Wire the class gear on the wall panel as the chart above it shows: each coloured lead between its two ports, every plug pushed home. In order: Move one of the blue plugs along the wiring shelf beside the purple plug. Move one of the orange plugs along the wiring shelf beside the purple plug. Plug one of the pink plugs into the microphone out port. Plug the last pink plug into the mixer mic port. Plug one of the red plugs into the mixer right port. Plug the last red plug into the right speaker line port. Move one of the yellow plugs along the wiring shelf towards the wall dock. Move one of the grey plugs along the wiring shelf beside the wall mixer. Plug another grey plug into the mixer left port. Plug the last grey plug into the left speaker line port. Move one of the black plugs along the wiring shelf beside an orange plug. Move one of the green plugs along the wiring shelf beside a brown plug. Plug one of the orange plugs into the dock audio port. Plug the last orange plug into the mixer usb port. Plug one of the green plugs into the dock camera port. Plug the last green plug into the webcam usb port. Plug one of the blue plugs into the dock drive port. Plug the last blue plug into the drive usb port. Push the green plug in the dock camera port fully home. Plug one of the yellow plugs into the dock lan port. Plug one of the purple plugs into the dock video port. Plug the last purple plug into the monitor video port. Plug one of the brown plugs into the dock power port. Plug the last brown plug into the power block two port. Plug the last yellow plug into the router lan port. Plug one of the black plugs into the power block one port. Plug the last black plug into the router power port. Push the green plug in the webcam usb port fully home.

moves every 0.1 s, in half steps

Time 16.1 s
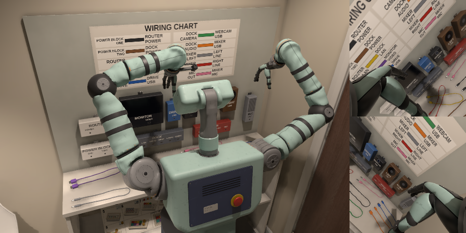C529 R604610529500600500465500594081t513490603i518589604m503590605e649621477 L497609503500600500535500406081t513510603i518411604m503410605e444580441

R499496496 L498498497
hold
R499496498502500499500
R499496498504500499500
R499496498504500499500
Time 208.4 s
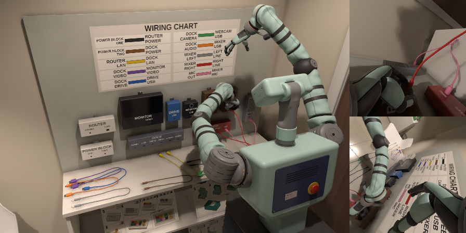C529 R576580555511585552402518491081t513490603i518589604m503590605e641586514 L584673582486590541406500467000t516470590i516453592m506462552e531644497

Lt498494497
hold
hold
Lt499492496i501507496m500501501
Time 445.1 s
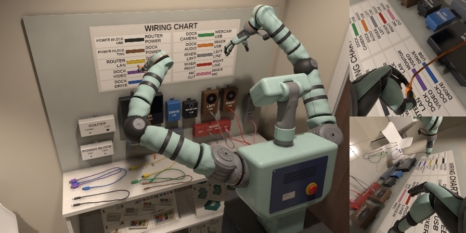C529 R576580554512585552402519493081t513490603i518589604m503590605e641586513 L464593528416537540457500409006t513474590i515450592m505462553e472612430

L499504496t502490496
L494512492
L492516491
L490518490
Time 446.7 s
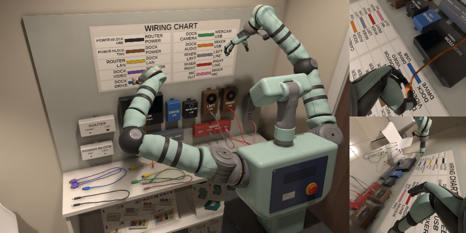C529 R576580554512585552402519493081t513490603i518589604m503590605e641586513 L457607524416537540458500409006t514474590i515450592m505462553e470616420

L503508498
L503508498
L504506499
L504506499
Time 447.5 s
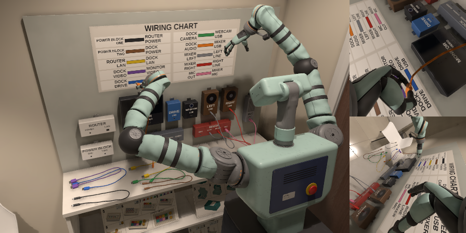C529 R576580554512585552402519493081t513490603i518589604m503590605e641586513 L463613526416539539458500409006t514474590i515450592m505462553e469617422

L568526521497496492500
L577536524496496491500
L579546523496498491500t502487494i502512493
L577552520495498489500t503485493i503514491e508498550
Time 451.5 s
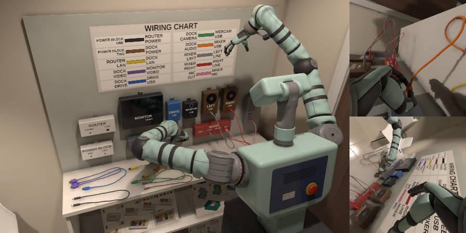C529 R576580554512585552402519493081t513490603i518589604m503590605e641586513 L511705549482583553405499470005t514474590i516450592m505462552e472649454

L496510512498502504500
L497504509498504504500
L498500508498504504500
hold
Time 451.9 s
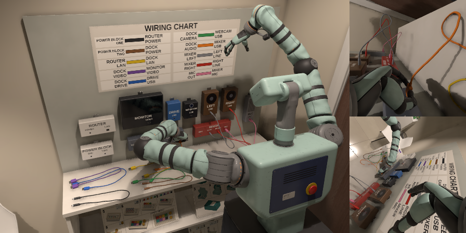C529 R576580554512585552402519493081t513490603i518589604m503590605e641586513 L510707551481584552404496472006t514474590i516450592m505462553e474651457

hold
hold
L500496500501496494500
L499496503504492485500e499512496
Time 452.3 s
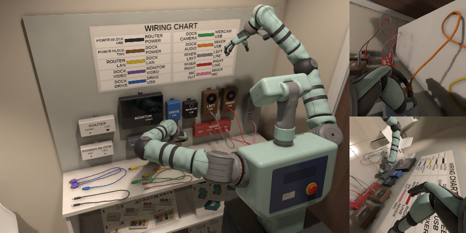C529 R576580554512585552402519493081t513490603i518589604m503590605e641586513 L510707552482584552404497471006t514474590i516450592m505462553e474651457

L499496506505492482500
L497496507
L498496508500500500500
L498498511t502487494i502512493
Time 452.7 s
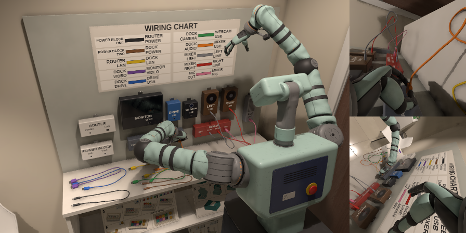C529 R576580554512585552402519493081t513490603i518589604m503590605e641586513 L509707553487584552405505468006t515474590i516450592m505462553e474653456

L496498512498502501500t501485493i502514492
L495498513498502501500t501483491i503515490
Lt501481490i503517489
L497498507t501480488i503519487
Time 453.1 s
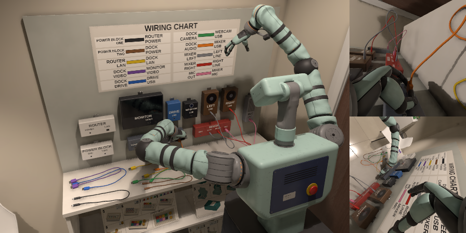C529 R576580554512585552402518493081t513490603i518589604m503590605e641586513 L509707555487585552405504469006t516474590i515450592m505462553e475654458

Lt501479487i504520486
hold
hold
L499498503504500502500
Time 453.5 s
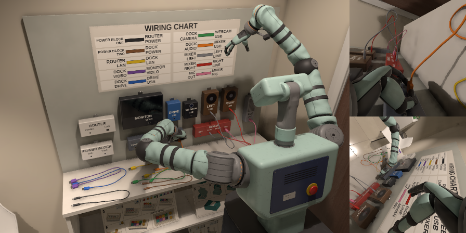C529 R576580554512585552402518493081t513490603i518589604m503590605e641586513 L509707555487584552405504469005t517474590i516450592m505462553e475654458

L501498504511498505500
L501500504512496504500
L500498507507498503500
L498498511502502503500
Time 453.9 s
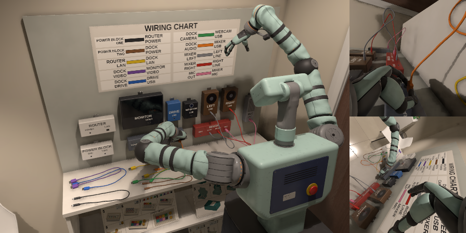C529 R576580554512585552402518493081t513490603i518589604m503590605e641586513 L509707555484581557405504468005t517474590i516450592m505462553e474654457

L496498512499502503500
L496498515
L496498515498502501500
L497496509
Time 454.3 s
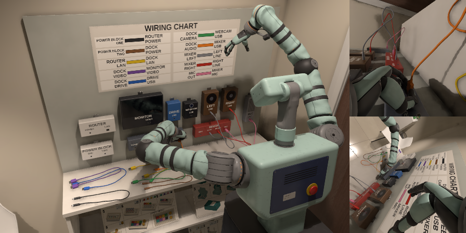C529 R576580554512585552402519493081t513490603i518589604m503590605e641586513 L508707556484581557405503470005t518474590i516450592m505462553e475655458

L497496509
hold
hold
L501496502t499484491i502516490
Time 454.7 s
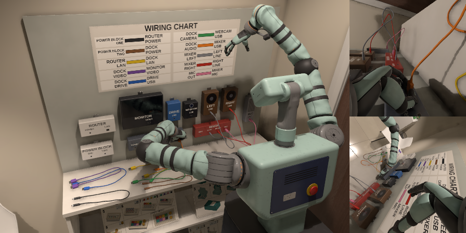C529 R576580554512585552402518493081t513490603i518589604m503590605e641586513 L508707557484581557405503470005t518474590i516450592m505462553e475655458

L503496493t500494497i501506497
L503496493t500501500i500499500
L504494492t500502500
L506484488t500503500i499498500
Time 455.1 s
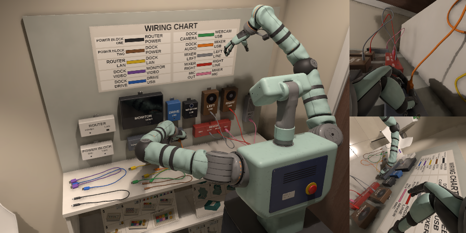C529 R576580555512585552402519493081t513490603i518589604m503590605e641586513 L508707556484581557405503470007t518475590i516449592m505462553e474654457

L506474481t500503500i500498500
L508462473t500504500i500496500
L513450467t498502500i499496500m500501504e488460482
L518434456t498500500m500500505
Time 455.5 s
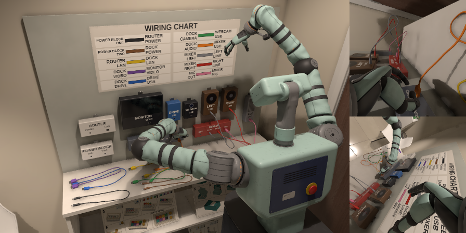C529 R576580554512585552402519493081t513490603i518589604m503590605e641586513 L510699551484581557405503470013t517479590i516445592m505462553e472647453

L523422448497496499500t498499500m500500505
L524410450494488499500t498499500m500500505
L524404457493480497500m500501504
L522400461491476497500m500501504
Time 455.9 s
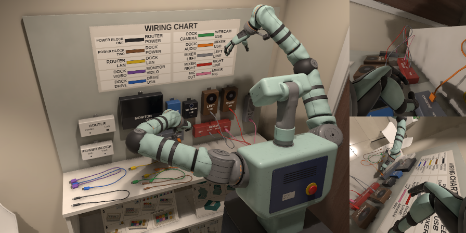C529 R576580554512585552402519493081t513490603i518589604m503590605e641586513 L514681540480582553408503461012t515478590i515444592m505463560e469633445

L518400463489474498500
L519400465489474498500
L518408466492476498500e512448489
L511442478494484499500e509462492
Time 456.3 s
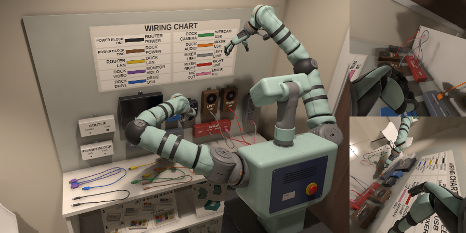C529 R576580554512585552402519493081t513490603i518589604m503590605e641586513 L517663533473586544416501446012t514478590i515444592m505464562e471621440

L506478491e506484501
Le503500508
hold
hold
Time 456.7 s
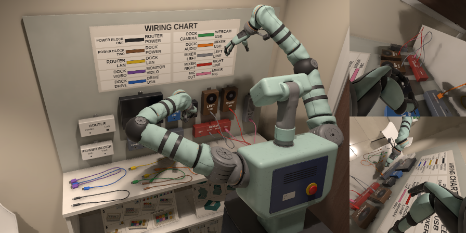C529 R576580554512585552402519493081t513490603i518589604m503590605e641586513 L518658531471586541419500442012t514478590i515444592m505464562e471619440

L479496490501484502500i500501499
L453496481503468501500t500499500
L444496478503464501500i500501500
L443496481501464502500
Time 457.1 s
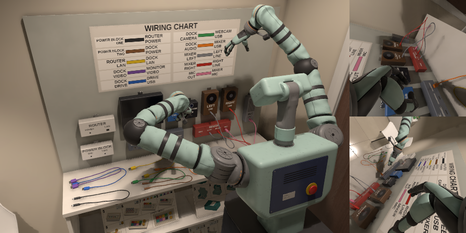C529 R576580554512585552402518493081t513490603i518589604m503590605e641586513 L509658528464586536431501428011t514477590i515445591m505464562e470618434

L444496483502464503500
L444498483502464503500
L443498481503464501500
L445498480503464501500
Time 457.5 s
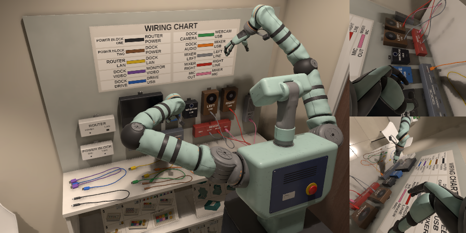C529 R576580554512585552402519493081t513490603i518589604m503590605e641586513 L495658524454585526453502412010t514477590i515445592m505464562e469618428

L448504480502464503500
L450512484502464503500
L457528486501464502500
L463546489501464502500
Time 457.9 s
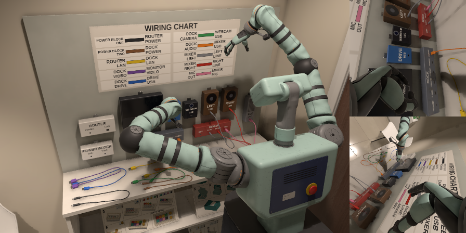C529 R576580554512585552402519493081t513490603i518589604m503590605e641586513 L483662520448584514479503402010t514477590i515445592m505464562e469619425

L477568494501466502500
L489588495499470503500
L499598498499474503500e498528550
L502600499500476500500
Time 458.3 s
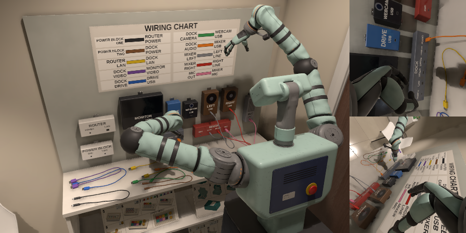C529 R576580554512585552402519493081t513490603i518589604m503590605e641586513 L479681519445584501503503400010t514477590i515445592m505464562e468625433

L503600501500478500500
L504600499500480500500
L504600499500488500500
L503598498501494502500
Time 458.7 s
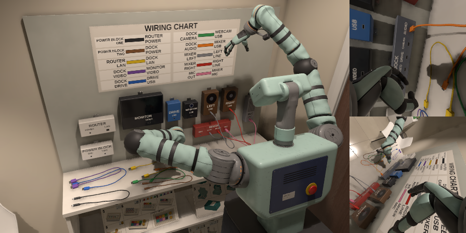C529 R576580554512585552402519493081t513490603i518589604m503590605e641586513 L479701519446584493516503401010t514477590i515445592m505464562e468635443

L502586496e506548530
L503570498e506538523
L503538498
L503510498
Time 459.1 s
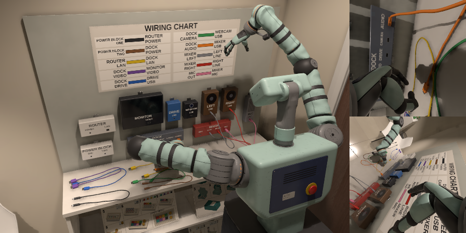C529 R576580554512585552402519493081t513490603i518589604m503590605e641586513 L479720519445583493518503402010t514477590i515445592m505464562e469644448

hold
hold
L499512498501500497500
L496530498501500494500
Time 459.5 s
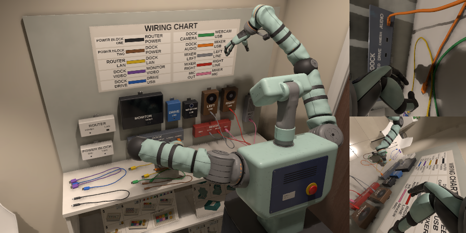C529 R576580554512585552402518493081t513490603i518589604m503590605e641586513 L479722519446584493518503402010t514477590i515445592m505464562e469645448

L498532497501500494500
L498526497502500496500
L501520497
L501514497
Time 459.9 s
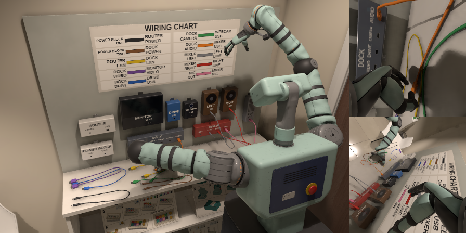C529 R576580554512585552402519493081t513490603i518589604m503590605e641586513 L478728519449586494518503402010t514477590i515445592m505464562e469649448

L502510499
L503508501
L502504503500502500500
L500498507500504500500
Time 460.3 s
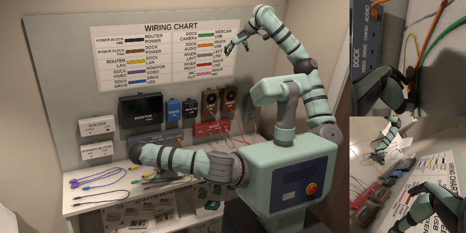C529 R576580554512585552402519493081t513490603i518589604m503590605e641586513 L478731519449586494517504402010t514477590i515445592m505464562e470650448

L498496511500504500500
L498498511500504500500
L498498511500504500500
L499496513500504500500
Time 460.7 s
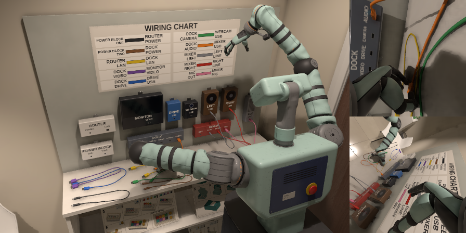C529 R576580554512585552402519493081t513490603i518589604m503590605e641586513 L478731522449586495514503401010t514477590i515445592m505464562e470650449

L499496513500506500500
L499498513500506500500t501499501
L498498511501504502500e505498511
L498498508503504501500
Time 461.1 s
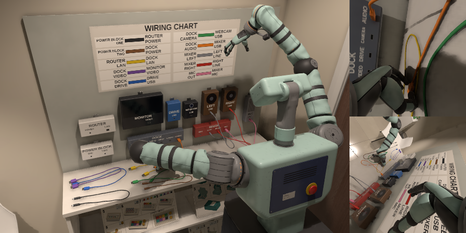C529 R576580554512585552402519493081t513490603i518589604m503590605e641586513 L477731525448586497511503401010t514477591i515445592m505464562e471650451

L501496502
L502496496500500500500t501499500
L502496496
hold
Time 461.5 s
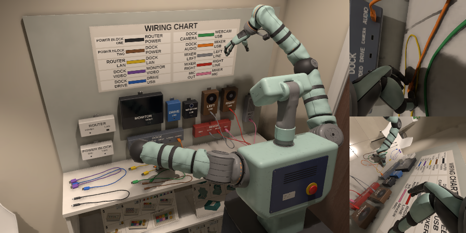C529 R576580554512585552402519493081t513490603i518589604m503590605e641586513 L477731525449586498510503401009t514476591i515445592m505464562e471649450

hold
Lt500503500i499497500
Lt500510500i499492500
L502498499t499513501i499491500
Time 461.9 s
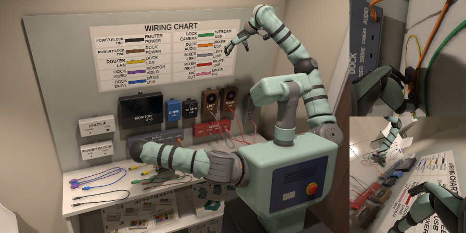C529 R576580554512585552402519493081t513490603i518589604m503590605e641586513 L477731525449586498510504401016t514481591i514440592m505464562e471649450

Lt499513501
Lt499509499
hold
hold
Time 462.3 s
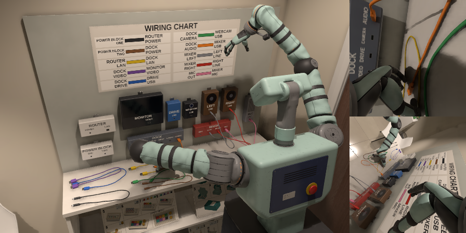C529 R576580554512585552402519493081t513490603i518589604m503590605e641586513 L477731525449586498510503401029t513491591i514436592m505464562e471649450

L502498496t501500499
L503498493
L503498491t502499499
L503496491t502498499
